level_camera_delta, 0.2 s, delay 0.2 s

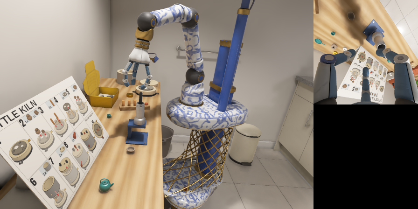R -72 278 839, -14 98 -16, 22 -12 -97, 58, tips 0 -36 146, 32 18 147, -32 19 147. Base. Camera 1368, 3 40 92, 100 -8 0

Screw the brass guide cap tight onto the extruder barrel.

R440542572500495510501t500500500i500500500m500500500 B500500500
